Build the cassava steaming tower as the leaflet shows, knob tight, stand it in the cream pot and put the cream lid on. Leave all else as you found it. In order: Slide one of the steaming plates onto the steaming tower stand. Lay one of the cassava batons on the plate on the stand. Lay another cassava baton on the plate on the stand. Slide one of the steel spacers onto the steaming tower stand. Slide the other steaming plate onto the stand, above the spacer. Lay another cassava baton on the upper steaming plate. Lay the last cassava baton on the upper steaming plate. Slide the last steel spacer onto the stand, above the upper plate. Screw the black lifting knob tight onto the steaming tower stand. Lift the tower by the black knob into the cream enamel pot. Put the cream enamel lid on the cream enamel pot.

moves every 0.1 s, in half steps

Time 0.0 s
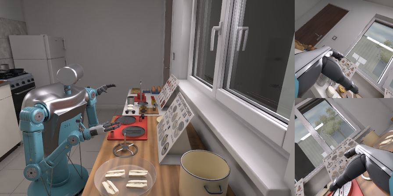C517 R448610494566492575571474435096t515488623i521606624m504606625e345667462 L416594643584490447453532418096t515512623i521394624m504394625e381668612

hold
R500496500 L500496500
R497486501e499490511 L497488501e463490488
R497472501e496478519 L494476503499500497500e450478483
R497462501499500497500e495464520 L484464507498500495500e468466487
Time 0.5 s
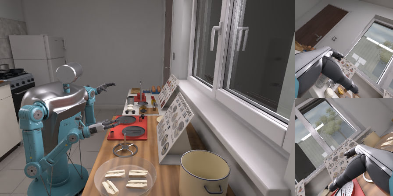C517 R448605494566492575571474435096t515488623i521606624m504606625e345665464 L414590644584488447453533418096t515512623i521394624m504394625e375666611

R500456500e497458517 L482452508497500494500e491460500
R500446500e505454516 L477442508498500492500e495456509
R497446501e504454514 L475442507498500492500e495456509
R499454502e500454509 L480450507497500494500e498458503
R500458500e496454507 L483454506497500494500e500458500
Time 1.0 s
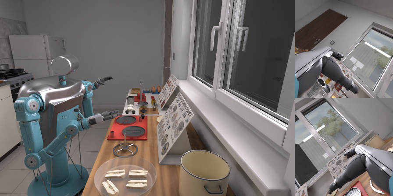C517 R447592494566492575571473435096t515488623i521606624m504606625e345654467 L409576646583482448455534417096t515512623i521394624m504394625e373654612

R500458500e498454508 L483454506498500495500e501458498
R500456500e497454510 L483454506498500495500e498458499
R500456500e498454508 L483452506498500495500e498456499
R501458498e496454507 L483452506497500494500e498456499
R500458500e496454507 L483452506497500494500e500456500
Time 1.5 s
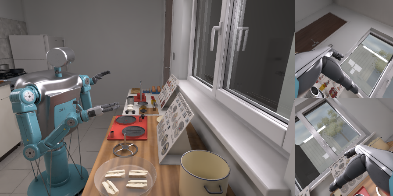C517 R448581494566492575571473435096t515488623i521606624m504606625e344641469 L404563648582476448457534416096t515512623i521394624m504394625e373643612

R500458500e496454507 L483454506498500495500e498456499
R500458500e496452507 L483452506498500495500e497456501
R500460500e494452506 L484454505498500495500e499456497
R501460498e497452505 L484454505498500495500e500456500
R503460499e499454506 L485454505498500495500e498456499
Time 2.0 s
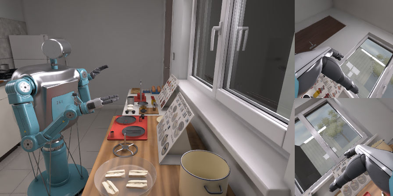C517 R448571494566492575571473435096t515488623i521606624m504606625e343629471 L400551649581471448459535416096t515512623i521394624m504394625e372631612

R503460499e498454508 L485456505498500495500e498456499
R501466498501500503500e493454508 L486462504e500456496
R501474498e488456505 L489470503499500497500e502458488
R501486498e492472507 L494480503e501472489
R502496501
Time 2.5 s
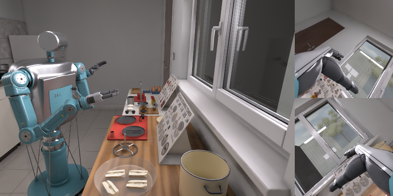C517 R448563494566492575571474435096t515488623i521606624m504606625e341618472 L397542650580468449460536416096t515512623i521394624m504394625e372620610

hold
hold
R498496499
hold
L500498500498500499500
L501496498498502499500
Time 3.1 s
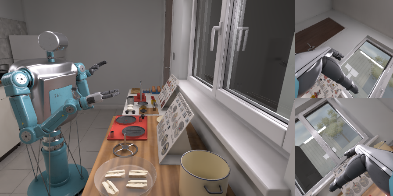C517 R448563494566492575571474435096t515488623i521606624m504606625e341618473 L397542650580468449460536416096t515512623i521394624m504394625e372621611

L504492498497506498500
L506486497496512495500
L510478494492516493500
L513472489488522493500
L515466486485530494500e493496524
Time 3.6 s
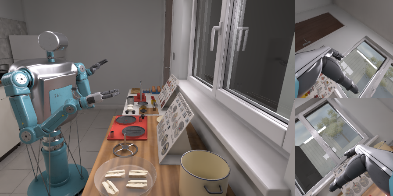C517 R448563494566492575571474435096t515488623i521606624m504606625e341618473 L398538649573463443453533418096t515512623i521394624m504394625e373620614

L518460485482536495500e492496530
L522456482480542495500e495494534
L525454475477548496500e498492536
L528452470472554500500e499490538
L533450466469560506500e499488543
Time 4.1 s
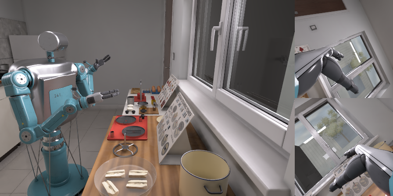C517 R448563494566492575571474435096t515488623i521606624m504606625e341618473 L403526643546448428426522436096t515512623i521394624m504394625e372618623

L538452462468566512500e497484546
L543456457464570519500e497482546
L548460452462574527500e498480547
L554466446460578537500e497476549
L561474438460580546500e497474549
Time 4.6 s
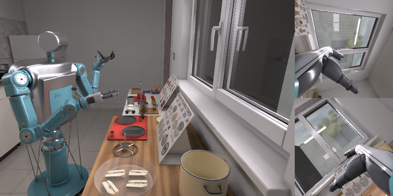C517 R448563494566492575571474435096t515488623i521606624m504606625e341618473 L414513630507427432400490500096t515512623i521394624m504394625e371613636

L565486431458582557500
L571500423457582568500
L575514416458580577500
L576532410461578588500
L574552402463578598500
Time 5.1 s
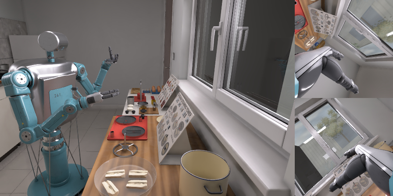C517 R448563494566492575571474435096t515488623i521606624m504606625e341618473 L434513610519412457450454573096t515512623i521394624m504394625e372604648

L567566395462574607500
L555574391462570612500
R500500500 L541572392462568612500
L529562397460562606500
L521544406461554602500
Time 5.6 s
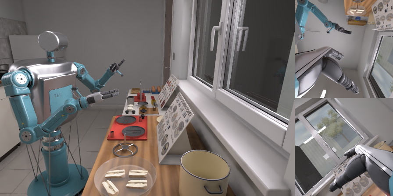C517 R448563494566492575571474435096t515488623i521606624m504606625e341618473 L448531584566437458537478590096t515512623i521394624m504394625e377594658

L518530416460548599500
L521524427463538598500e556448518
L527530437470528598500e553438521
L530544448478518596500e547436518
L532560460485508595500
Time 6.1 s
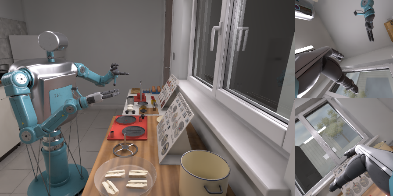C517 R448563494566492575571474435096t515488623i521606624m504606625e341618473 L456544562582498443548558566096t515512623i521394624m504394625e390580662

L534576473491500594500
L532584488497492590500
L527588501501484583500
L520586514506480575500
L514582524508478567500
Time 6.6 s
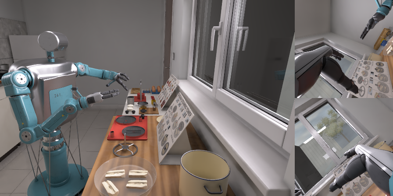C517 R448563494566492575571474435096t515488623i521606624m504606625e341618473 L462566560567552447491576564096t515512623i521394624m504394625e397565665

L508570530509476558500
L502556529509478549500
L499542527510482540500
L496532523507484532500e502476504
L495524520507488525500e503476502
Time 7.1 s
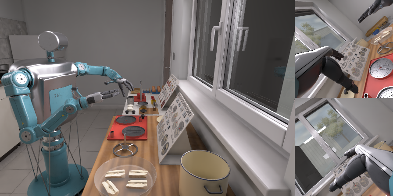C517 R448563494566492575571474435096t515488623i521606624m504606625e341618473 L463584568542583464445555563096t515512623i521394624m504394625e398558667

L496518516505490519500
L495514513505492516500
L495510509505494512500
L496506507503496506500
L498504503
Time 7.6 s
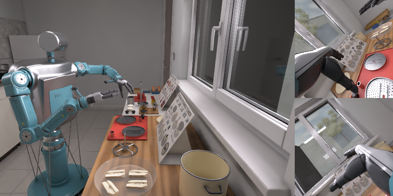C517 R448563494566492575571474435096t515488623i521606624m504606625e342618473 L461588571533589470434545561096t515512623i521394624m504394625e399556667

L499502502501500503500
hold
L500500500500500500500
hold
hold
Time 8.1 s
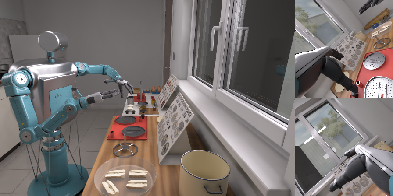C517 R448563494566492575571474435096t515488623i521606624m504606625e342618473 L461588572532590471433544560096t515512623i521394624m504394625e398556667

R502502505497500501500
R504506514490496501500
R504512525480492503500e510492483
R505518535470486504500e515490478
R506526547460482505500e520484470
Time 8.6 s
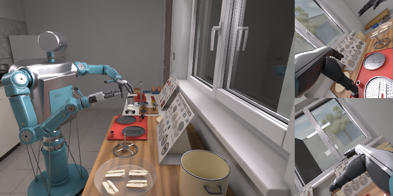C517 R449566499562504579575467443096t515488623i521606624m504606625e343617470 L461588572532590471433544560096t515512623i521394624m504394625e398555667

R504536553450476504500e523480460
R499546555442472501500e526476455
R493554553436466500500e529472450
R485564547429462499500e529464445
R478570536424456496500e528458442
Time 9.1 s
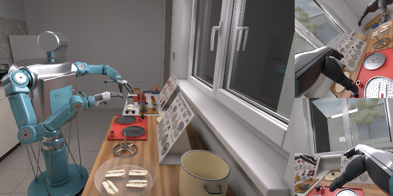C517 R447580513540548578585448488096t515488623i521606624m504606625e350610458 L461588572532590471433544560096t515512623i521394624m504394625e398555667

R468576521423452493500e527454440
R461578503426448492500e525452440
R458574485429444492500
R455566470434440490500
R455558458441440490500e515444449
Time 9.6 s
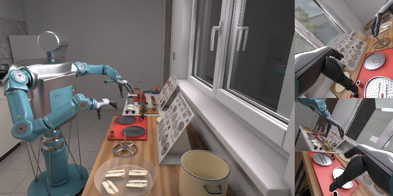C517 R436602511516588544568458560096t515488623i521606624m504606625e356598443 L461588572532590471433544560096t515512623i521394624m504394625e398555667

R455548449449440492500e511446453
R456538443458444492500e508448458
R459528442467448493500e503452463
R464518445475452495500e502456469
R469510453481460496500e502464476
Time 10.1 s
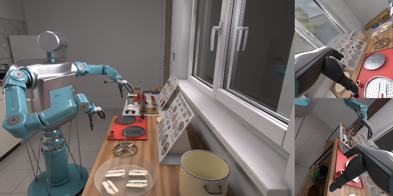C517 R425611496509598516526483595096t515488623i521606624m504606625e356585432 L461588572532590471433544560096t515512623i521394624m504394625e398555667

R476506461488468498500e499470481
R483504470491476500500e501478487
R489502480494484499500e500484491
R494502490497492501500
hold
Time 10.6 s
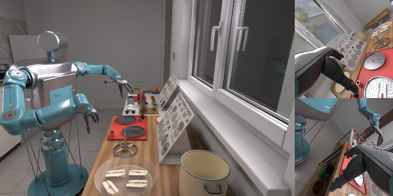C517 R420612489508599510507489599096t515488623i521606624m504606625e356580429 L461588572532590471433544560096t515512623i521394624m504394625e398555667

R500500500500500500500
hold
hold
B501500503
B504500511
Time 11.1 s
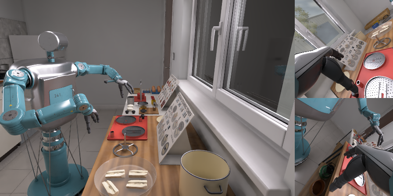C517 R421612489508599510506489599096t515488623i521606624m504606625e357580429 L461588572533590471433544560096t515512623i521394624m504394625e398555667

B508499524
B513499537
B517499549
B520500559
B523500567
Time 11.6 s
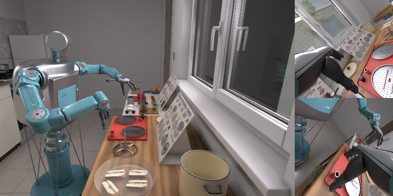C517 R438612505506599511489489599096t515488623i521606624m504606625e382580433 L463588593537590477424544548096t515512623i521394624m504394625e387555675

B524500571
B525499574
B525499574
B524499571
B522500566
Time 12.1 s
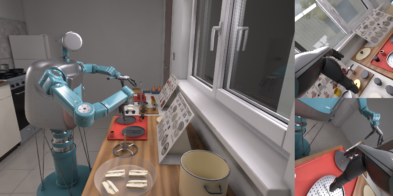C517 R460613534502599512462489592096t515488623i521606624m504606625e425580450 L460588627542590488414544525096t515512623i521394624m504394625e364555684

B520500558
B517500549
B513499537
B508499525
B503500511
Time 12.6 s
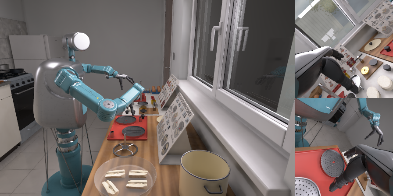C517 R468613553501599512449490585096t515488623i521606624m504606625e448580466 L454588644543590494411544512096t515512623i521394624m504394625e349555686

hold
hold
hold
hold
hold
R501516498t500501501i500499501m500498500 L507506479502506504500t500499500i500501500m500502500
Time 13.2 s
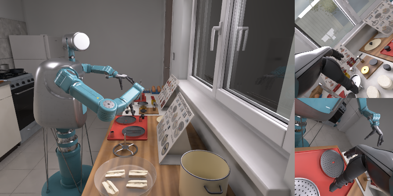C517 R467612553501599513449489585096t515488623i521606624m504606625e448580467 L454588644543590494411544512096t515512623i521394624m504394625e348555687

R501536498t500507501i500493501m500493500 L517512454503512506500t500493501i500507501m500507500
R502554497t500511501i500488501m500488500 L527520428507520508500t500489501i500512501m500512500
R502560497t500515501i500486501m500488500 L533522410509526512500t500485501i500514501m500512500
R501550498t500513500i500488500m500488500 L529522397511530513500t500487500i500512500m500512500
R501534498t500512500i500489500m500488500 L518520391511530513500t500488500i500511500m500512500
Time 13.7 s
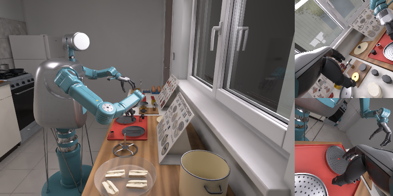C517 R468625552501599513449489585072t515504624i521589626m504592625e446584467 L460593624534594493412534532072t515496624i521411626m504408625e368572682

R501518498t500513500i500490500m500488500 L500518392511530513500t500487500i500511500m500512500
R501508498t500513500i500489500m500488500 L485512393510530515500t500487500i500511500m500512500
R500504500t500511500i500488500m500488500 L470508395510530515500t500489500i500512500m500512500
Rt500509500i500488500m500488500 L456506399511528513500t500491500i500512500m500512500e569506463
Rt500509500i500488500m500488500 L449518407509526512500t500491500i500512500m500512500
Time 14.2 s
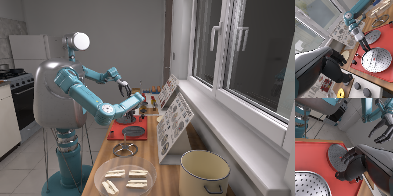C517 R468627552501599513449489585039t515520624i521574626m504575625e445585467 L455596599521598495419520555039t515480624i521426626m504425625e390578671

Rt500509500i500494500m500495500 L449534416507524511500t500491500i500506500m500505500
Rt500503500i500496500m500495500 L460564436504520509500t500497500i500504500m500505500
Rt500504500 L475588456503512506500t500496500
Rt500505498i500494498m500497499 L485602478502506504500t500495499i500505499m500503499
Rt500502500i500499500m500499500 L495600493t500498500i500501500m500501500
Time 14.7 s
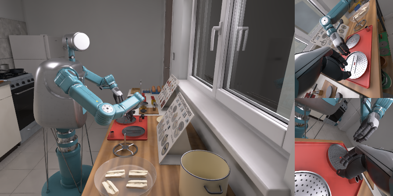C517 R468627552501599513449489585019t515529624i521563625m504564625e445585467 L445615581512599498429510569019t515471624i521437626m504436625e392588663

L500578500
L500550500
L500526500i500499500
L499514502
L499506502
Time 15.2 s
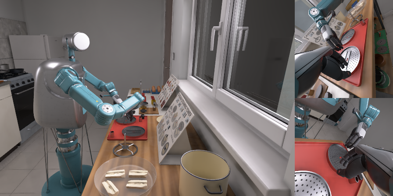C517 R468627552501599513449489585019t515530625i521564626m504564625e445585467 L445627581512599498429510569019t515470625i521436626m504436625e387593662

L500502500
hold
hold
R500514500 L500514500
R502528501 L500528500
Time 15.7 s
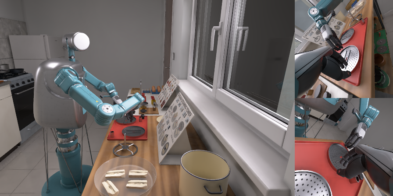C517 R468629552501599513449489585019t515530625i521564626m504564625e445586467 L445629581512599498429510569019t515471625i521436626m504436625e387593662

R500534500 L500534500
R500530500 L500530500
R500524500 L500524500
R500520500 L500520500
L500512500
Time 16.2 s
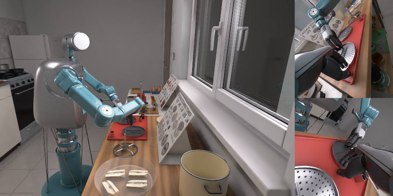C517 R468635552501599513449489585019t515530625i521563626m504564625e443588468 L445635581513599498429511569019t515470625i521437625m504436625e384595661

R500506500
Ri500501500
hold
Rt500503500i500497500m500497500 Lt500497500i500502500m500503500
Rt500505500i500495500m500495500 Lt500494500i500505500m500505500
Rt500505500m500495500 Lm500505500
Rt500505500i500494500m500494500 Lt500495500i500506500m500506500
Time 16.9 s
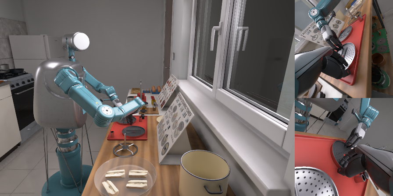C517 R468635552500599513449489585012t515534625i521561626m504560626e443589469 L445635581513599497429511569011t515466625i521438626m504440626e384596661

Rt500505500i500493500m500494500 Lt500495500i500507500m500506500
Rt500505500i500492499m500494500 L498508503t500495500i500508499m500506500
Rt500501500i500490499m500494500 Lt500499500i500510499m500506500
Rt500507498i499491497m500498499 Lt500495498i500507498m500501499
Rt501515494i499489495m500497497 Lt501487495i499510496m500503497
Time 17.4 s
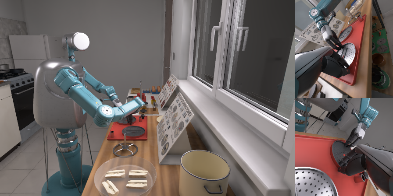C517 R468635552500599513449489585001t515537625i521553626m504553626e443589469 L445635581513599497429512569002t515463625i521445626m504446626e384595661

Rt502522491i499487493m500495496 Lt502479492i499513494m500505496
R501506498t502520492i499491496m500494496 L499506502t502479491m500507496
R501492498i499489496m501492496 L499492502
R501474498 L499474502t502480492m501508497
R501446498 L500448500t502481492m501508496
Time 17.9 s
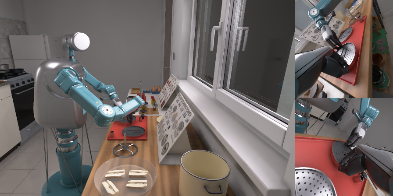C517 R468632552500599513449489585000t515540624i521553625m505554625e444588468 L445632581512599498429510569000t516460624i521447625m504446625e385595662

R503432495500498500500 L500432496500498500500i499511495e528476504
R515430481500492500500 L506430473500492500500e545486482
R527438465500484500500 L512438451500484500500e560502451
R537444452500478500500 L516444435500478500500
R540448449500476500500 L517448429500476500500
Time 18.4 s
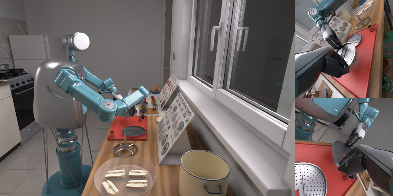C517 R474615544499599513439489578000t515540624i521553625m505554625e448580467 L447615571513599499421511560000t515460624i520447625m504446625e397593654

R540448449500476500500 L517448425500476500500
R537452452500478500500 L516450427500478500500
R529462461498482499500 L514462443500482500500
R521474475498488499500 L510474462500488500500
R512484486498492499500 L506486478500492500500
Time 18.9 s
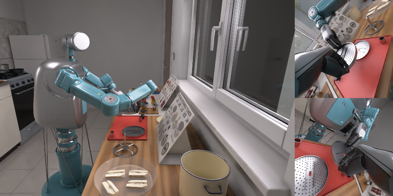C517 R481605534497599512427489568000t515540624i521553625m505554625e452573468 L451605556512599501412510547000t515460624i520447625m504446625e412593632

R507492492 L502492488
hold
R501498498500500500500
hold
Lt501482492i500510496m501509495
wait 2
B500497496
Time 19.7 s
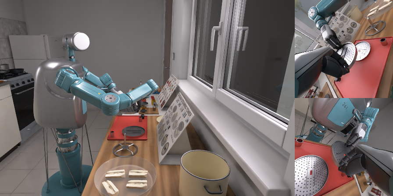C517 R482604533497599512426490567000t515540624i521553625m505554625e453572468 L451605555513599501412511546000t515460624i521447625m504446625e413592630

B502488483
L499498497 B503476466
B505465451
B505457441
R501500498 B505452435
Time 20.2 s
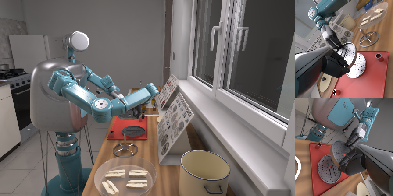C517 R484604502499599512436490576000t515540624i521553625m505554625e446572442 L456604527513599499419511558000t515460624i521447625m504446625e429592607

B505452435
L498500499 B505457440
B505464450
B504475464
B502487481
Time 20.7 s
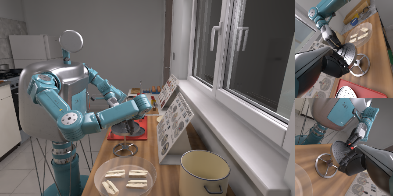C517 R479604457501599513452489587000t515540624i521553625m505554625e429572404 L457605487512599497432511572000t515460624i521447625m504446625e446592569

Ri499490495m500491495
hold
hold
hold
hold
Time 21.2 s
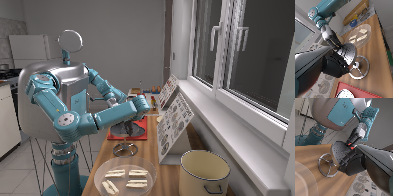C517 R478604453502599513454490588000t515540624i520553625m505554625e428572403 L457605484512599497433511574000t515460624i521447625m504446625e447592568

hold
R500500500 L500500500
R500510500499500502500 L500508500499500502500
R500518500 L500518500
R502520501498498503500 L500520500499498502500
R500516500 L500516500499498502500
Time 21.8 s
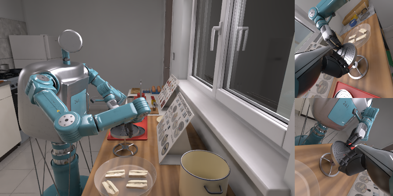C517 R478607453500599512454489588000t515540624i520553625m505553625e428573404 L457607484511599496433510573000t515460624i521447625m504446625e445594569

R500516500t501519492i500491496 L500516500
R500518500 L500518500
R503514499 L500514500
R503508499 L502508501
R500504500 L500504500i499509496m500510495
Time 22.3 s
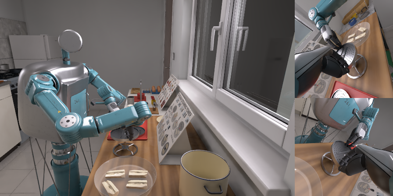C517 R478611453499599512453490588000t515540624i521553625m505554625e428574404 L457611484511599496432510573000t515460624i521447625m504446625e444595570

R496504500 L496504500
R497504501 L497506501
R500506500 L500506500
L502504501
hold
